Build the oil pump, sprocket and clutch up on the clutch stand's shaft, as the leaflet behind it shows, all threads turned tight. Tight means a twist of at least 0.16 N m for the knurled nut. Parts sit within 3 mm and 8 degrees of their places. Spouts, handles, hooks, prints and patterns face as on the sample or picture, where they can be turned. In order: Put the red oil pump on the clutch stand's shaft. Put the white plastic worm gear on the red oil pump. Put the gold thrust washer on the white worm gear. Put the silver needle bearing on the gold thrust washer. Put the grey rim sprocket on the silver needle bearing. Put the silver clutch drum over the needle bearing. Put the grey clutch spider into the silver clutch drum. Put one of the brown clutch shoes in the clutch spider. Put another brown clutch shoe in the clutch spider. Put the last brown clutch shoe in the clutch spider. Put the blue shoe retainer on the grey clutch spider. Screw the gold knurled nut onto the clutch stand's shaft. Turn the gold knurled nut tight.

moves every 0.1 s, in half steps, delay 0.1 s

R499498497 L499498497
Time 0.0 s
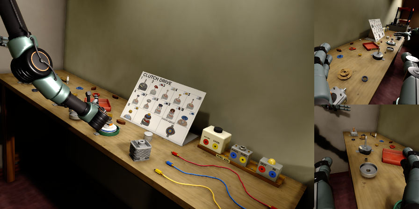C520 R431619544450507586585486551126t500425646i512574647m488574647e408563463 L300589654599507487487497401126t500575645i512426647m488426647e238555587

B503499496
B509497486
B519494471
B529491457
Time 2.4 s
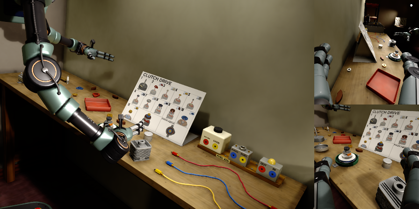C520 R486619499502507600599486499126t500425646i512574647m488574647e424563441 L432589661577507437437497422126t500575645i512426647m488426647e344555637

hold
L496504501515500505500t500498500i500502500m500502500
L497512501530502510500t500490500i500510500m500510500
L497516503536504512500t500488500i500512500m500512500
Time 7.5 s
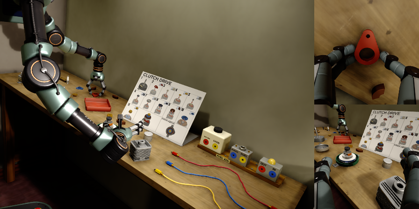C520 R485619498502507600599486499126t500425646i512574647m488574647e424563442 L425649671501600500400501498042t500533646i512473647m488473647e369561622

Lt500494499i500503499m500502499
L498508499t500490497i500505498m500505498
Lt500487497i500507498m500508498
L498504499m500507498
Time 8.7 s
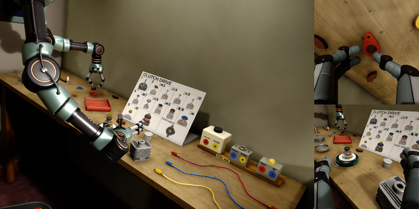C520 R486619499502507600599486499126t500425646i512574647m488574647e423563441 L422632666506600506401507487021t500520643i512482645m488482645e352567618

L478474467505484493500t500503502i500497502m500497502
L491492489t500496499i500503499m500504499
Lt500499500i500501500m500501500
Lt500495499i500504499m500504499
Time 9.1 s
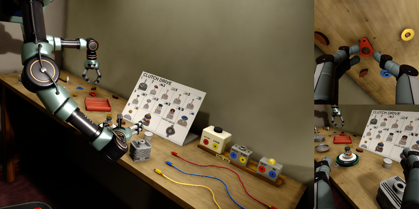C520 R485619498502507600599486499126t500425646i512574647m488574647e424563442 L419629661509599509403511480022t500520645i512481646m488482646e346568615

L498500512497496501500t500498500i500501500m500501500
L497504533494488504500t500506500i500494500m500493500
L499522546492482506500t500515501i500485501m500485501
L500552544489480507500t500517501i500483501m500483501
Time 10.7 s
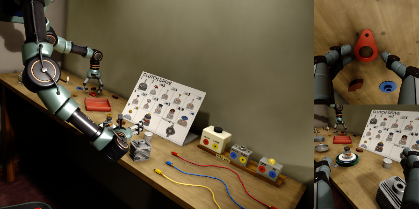C520 R486619499502507600599486499126t500425646i512574647m488574647e424563441 L419648671502600501407502463054t500536646i512465647m488465647e361564621

L500516500
hold
hold
hold
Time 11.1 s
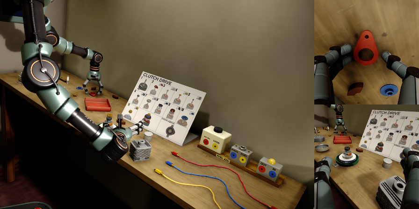C520 R485619498502507600599486499126t500425646i512574647m488574647e424563442 L419649671501600501407501463055t500537645i512465647m488465647e363563622

Lt500496500i500505500m500504500
Lt500488500i500512500m500512500
Li500512500m500512500
Lt500488500i500513500m500513500
Lt500499499i500501499m500501499
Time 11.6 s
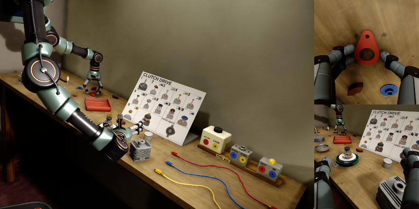C520 R485619498502507600599486499126t500425646i512574647m488574647e424563442 L419649671501600501407501463042t500532646i512473647m488473647e363563622

Lt500494498i500503498m500503498
Lt500490497i500505497m500506497
Lt500487497i500508498m500508498
hold
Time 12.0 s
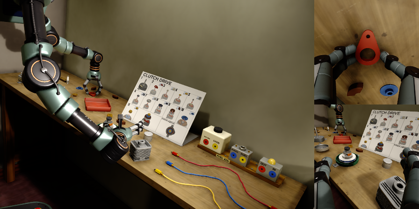C520 R485619498502507600599486499126t500425646i512574647m488574647e424563442 L419650671501600501407501463041t500533645i512474646m488474646e363563622

L498494499
L498482499
L497460501
L494444498501498498500m500508498
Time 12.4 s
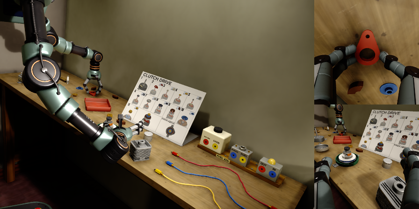C520 R486619499502507600599486499126t500425646i512574647m488574647e424563441 L419646671501600501407502463041t500532645i512474646m488474646e360564621

L489430483504494495500
L481428468509488493500
L471430450512484489500
L462440427511480487500
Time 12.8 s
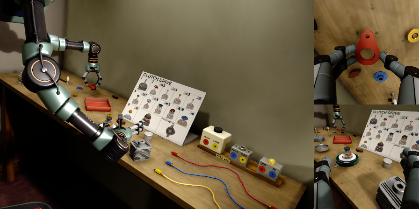C520 R485619499502507600599486499126t500425646i512574647m488574647e423563441 L416631665506600507410509456041t500532645i512474646m488474646e346567618

L453456414508480488500
L450468406503480491500
L449476402500480494500
L450480405497480497500
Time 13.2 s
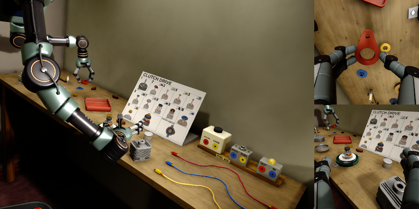C520 R485619499502507600599486499126t500425646i512574647m488574647e424563441 L407624647512598513419517444041t500532645i512474646m488474646e326569608

L450484405494480500500
L450488405488480504500
L452492405487480508500
L452496407485480512500
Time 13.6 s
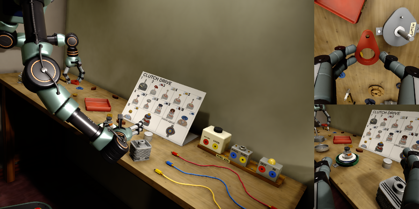C520 R486619499502507600599486499126t500425646i512574647m488574647e424563442 L397621626508599508428511432041t500532645i512474646m488474646e318570594

L458498420488484511500
L466502433490488509500
L476502458
L489502483
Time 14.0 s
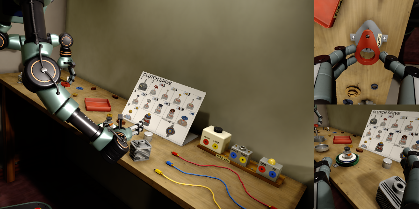C520 R486619498502507600599486499126t500425646i512574647m488574647e424563442 L389622612502600502434502425041t500532645i512474646m488474646e316570579

L496500499
hold
hold
hold
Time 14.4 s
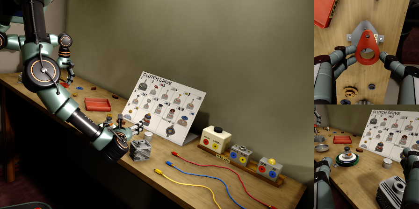C520 R486619499502507600599486499126t500425646i512574647m488574647e424563442 L389622612501600502433502425041t500532645i512474646m488474646e316570579

L504498506
L507502509500502500500
L506518508
L501538504500502500500
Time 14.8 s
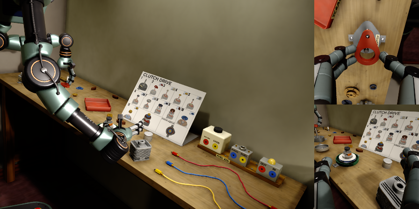C520 R486619498502507600599486499126t500425646i512574647m488574647e424563442 L391623613501600501433502426041t500532645i512474646m488474646e318570580

L497546501
L498548499
L498546499
L498544499
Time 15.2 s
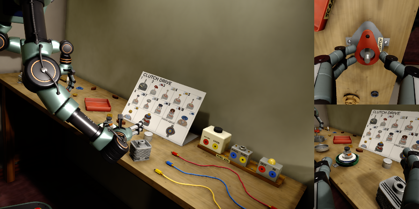C520 R486619498502507600599486499126t500425646i512574647m488574647e424563442 L391633613501600501432502426041t500532645i512474646m488474646e318571578

L497532501
L497516501
L497506501
hold
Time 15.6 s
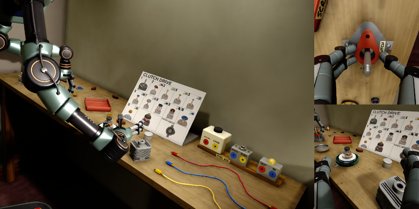C520 R486619499502507600599486499126t500425646i512574647m488574647e424563442 L391638613501600502432502426041t500532645i512474646m488474646e319571578

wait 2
L498500499
L498502499
L498506499500502500500
L498508499
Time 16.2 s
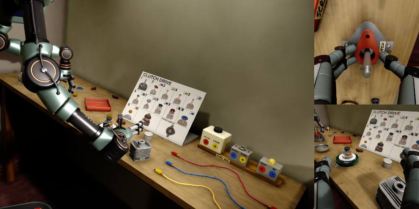C520 R486619498502507600599486499126t500425646i512574647m488574647e424563442 L391639613501600502432502426041t500532645i512474646m488474646e319571577

L498510499
L497510501
L497510501
L497508501
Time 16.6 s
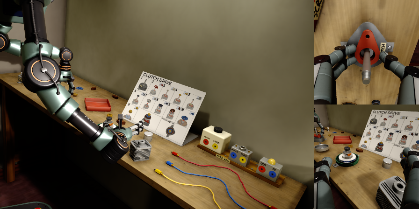C520 R486619498502507600599486499126t500425646i512574647m488574647e424563442 L391641613501600502432502427041t500532645i512474646m488474646e319571577

L498504499
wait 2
Lt500494499i500504499m500504499
L500494500t500501500i500501500m500501500
L498480499t500502500i500499500m500499500
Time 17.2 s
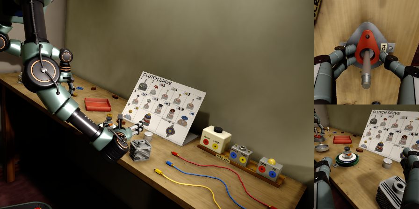C520 R486619498502507600599486499126t500425646i512574647m488574647e424563442 L391642613501600501432502427041t500532645i512473646m488473646e320571577

L497462501t500503500i500497500m500497500
L497446501t500502500i500497500
L498432499
L496428499t500499500i500496500m500496500
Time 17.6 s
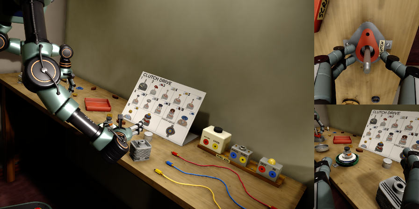C520 R486619498502507600599486499126t500425646i512574647m488574647e424563442 L391633613501600502432502427047t500535645i512471647m488471647e318570578

L499432502
L506452513507508492500
L519476524516516484500
L527486537520518479500m500499500
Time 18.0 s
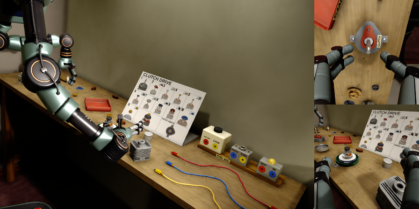C520 R486619498502507600599486499126t500425646i512574647m488574647e424563442 L392621615505600505429507430049t500534645i512468647m488468647e316570580

L539484547522518478500
L544482555524518481500
L549484559524518481500
L551486560524520481500
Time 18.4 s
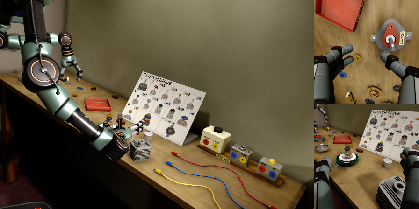C520 R485619498502507600599486499126t500425646i512574647m488574647e424563442 L401618625521596519423528443050t500534645i512467647m488467647e316570585

L549488559524518481500
L547488559525518481500
L543492553526516486500
L539492545521512488500
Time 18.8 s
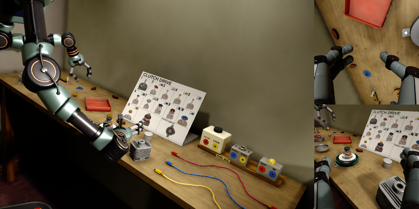C520 R486619499502507600599486499126t500425646i512574647m488574647e424563442 L412616638536588532421547460050t500534645i512467647m488467647e318570591

L530494536513508492500
L516496522
L504498508
L497498501501500498500
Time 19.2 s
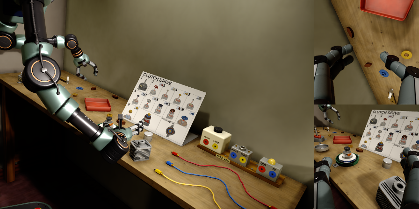C520 R486619499502507600599486499126t500425646i512574647m488574647e424563442 L418615645542583537422554468050t500534645i512467647m488467647e320570594

L496498499
hold
hold
hold
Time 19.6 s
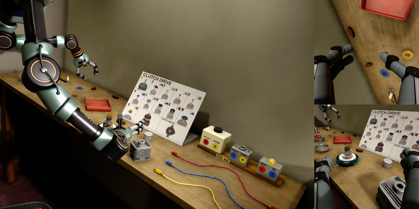C520 R485619498502507600599486499126t500425646i512574647m488574647e424563442 L418615645542583537422554468050t500534645i512467647m488467647e320570593

B504499495
B514496482
B527491463
B538487448
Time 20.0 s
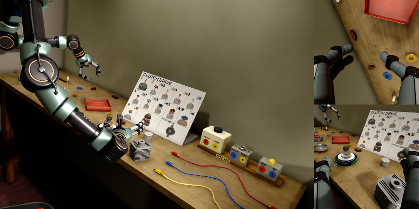C520 R488618493508507599599485493126t500425646i512574647m488574647e425563439 L428614642545582535421555472050t500534645i512467647m488467647e329570596

B545485441
B545485441
B538487448
B526492464
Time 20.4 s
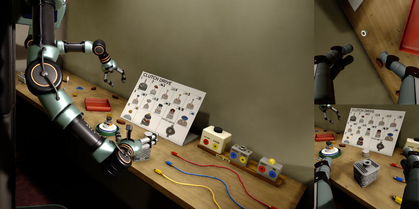C520 R504620474524507597596486477126t500425646i512574647m488574647e429563432 L470615632549583527417553486050t500534645i512467647m488467647e361570603

B512496482
hold
hold
hold
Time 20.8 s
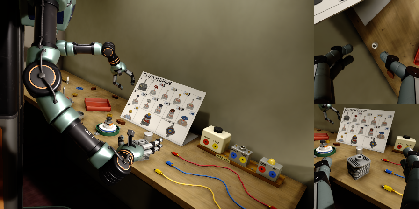C520 R502619470527507596596485474126t500425646i512574647m488574647e428563430 L473614628550583525417554489050t500534645i512467647m488467647e365570603

hold
hold
hold
hold
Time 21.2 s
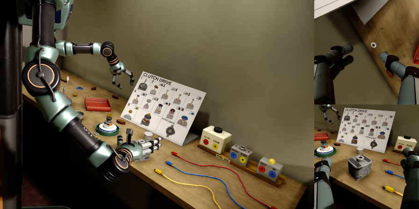C520 R504619470527507596596486474126t500425646i512574647m488574647e429563430 L475615628550583525417554488050t500534645i512467647m488467647e366570603

hold
hold
hold
L512514519493500514500t500493500i500505500m500505500
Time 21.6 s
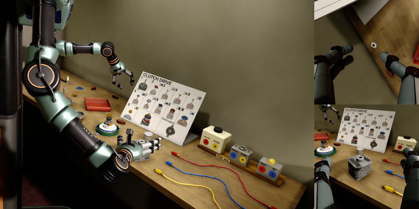C520 R503619470527507596596486474126t500425646i512574647m488574647e429563430 L474615628550583525417554488050t500534645i512467647m488467647e366570603

L526530541488502530500t500490500
L537548559484502535500t500496500i500505500m500505500
L539564566483502537500t500496500i500505500m500505500
L533574562484502535500i500505500m500505500
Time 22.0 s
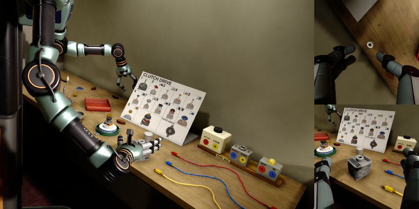C520 R504619470527507596596486474126t500425646i512574647m488574647e429563430 L481625639530594515406532485037t500527645i512473647m488473647e385571613

L525576549485502531500t500499500i500501500m500501500
L515574531489502526500i500501500m500501500
L507564515491502520500t500498500i500502500m500502500
L501542504496500511500t500494499i500505499m500505499
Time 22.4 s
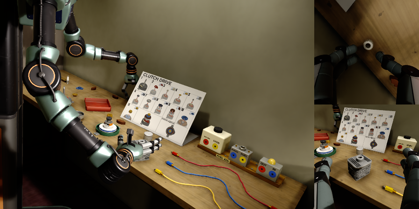C520 R503619470527507596596486474126t500425646i512574647m488574647e429563430 L484640646511599506402512484033t500525645i512475647m488475647e404568615

L498518499499500504500t500500501i500501500m500501500
Lt500501500
Li500499501m500499501
hold
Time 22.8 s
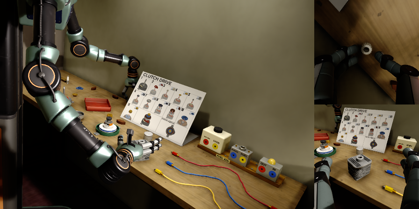C520 R503619470527507596596486474126t500425646i512574647m488574647e429563430 L484643646509599505402510484030t500524645i512477647m488477647e406568615

hold
L499504502
L499510502
L500518500
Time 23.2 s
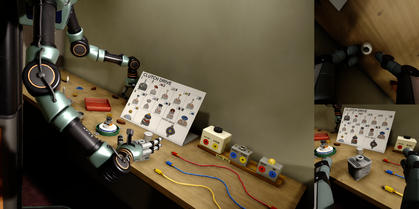C520 R503619470527507596596486474126t500425646i512574647m488574647e429563430 L485644646509599505402510484031t500524645i512477647m488477647e407568615

L498522499
L498520499
L498514499
L500508500
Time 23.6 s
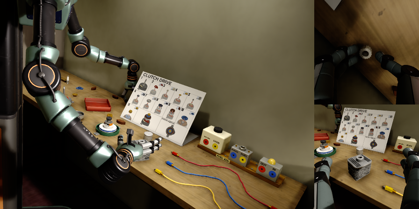C520 R503619470527507596596486474126t500425646i512574647m488574647e429563430 L485648646509599506402510484031t500525645i512477647m488477647e408568614

L497502501
hold
hold
Lt500496501i500506500m500506500
hold
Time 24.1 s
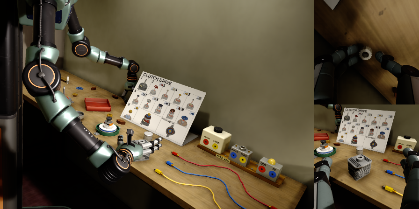C520 R503619470527507596596486474126t500425646i512574647m488574647e429563430 L485649646509599506402510484029t500524645i512478647m488478647e409568614

Lt500496500i500506499m500506499
Lt500494500i500506500m500506500
Lt500494500i500506500m500506500
Lt500497500i500502500m500505500
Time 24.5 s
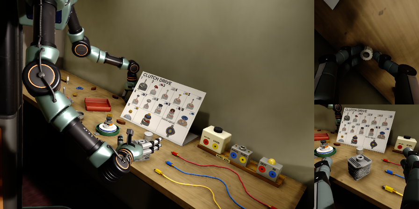C520 R503619470527507596596486474126t500425646i512574647m488574647e429563430 L485649646509599506402510484018t500519646i512484647m488484647e409568614

Lt500498499i500503499m500502499
L498500499t500494498i500505498m500504498
Lt500492497i500506498m500505498
Li500506498m500505498
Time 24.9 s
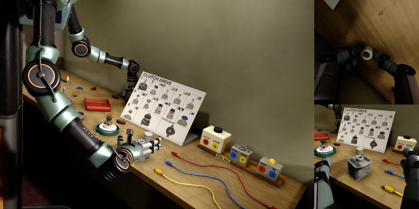C520 R503619470527507596596486474126t500425646i512574647m488574647e429563430 L485649646509599506402510484017t500519646i512484647m488485647e409568614

L498494499t500492497i500507498m500505498
L498486499
L497472501
L496454501
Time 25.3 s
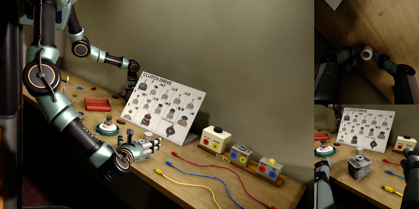C520 R503619470527507596596486474126t500425646i512574647m488574647e429563430 L485646646509599506402510484016t500518646i512485647m488486647e407568614

L492440499504504495500
L484434497511512487500
L475436492517520482500
L467438486522524480500
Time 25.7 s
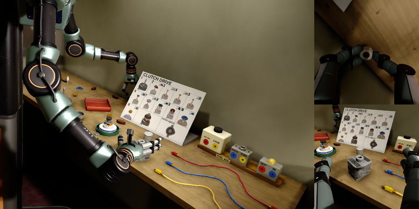C520 R503619470527507596596486474126t500425646i512574647m488574647e429563430 L482633645518598511402519493016t500518646i512485647m488486647e396569616

L461442484524524479500
L457446483524522479500
L455452482524522481500
L455460482525522481500
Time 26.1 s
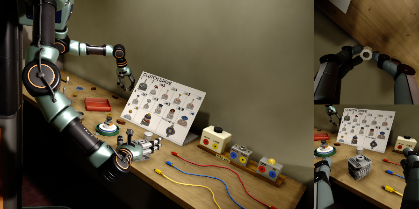C520 R503619470527507596596486474126t500425646i512574647m488574647e429563430 L474622642535591524406532514016t500518646i512485647m488486647e375569616

L455464482525520483500
L459468484519514488500
L470476490511508493500
L485488495
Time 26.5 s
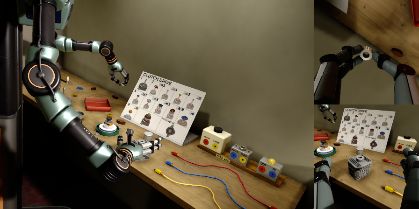C520 R503619470527507596596486474126t500425646i512574647m488574647e429563430 L467615639546583532412538529016t500518646i512485647m488486647e361564615

hold
L499500502500500500500
hold
hold
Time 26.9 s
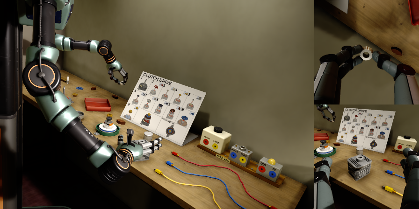C520 R504619470527507596596486474126t500425646i512574647m488574647e429563430 L466615639546583532412538529016t500518646i512485647m488486647e360564616

L496500499 B497498503
B487493512
B474486525
B462479537
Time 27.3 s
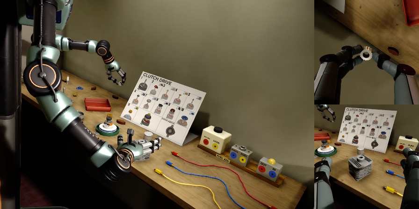C520 R502620472524508597596486478126t500425646i512574647m488574647e428563428 L459616639544583533411537526016t500518646i512485647m488486647e352564611

B454473545
B449470549
B450471548
B456475543
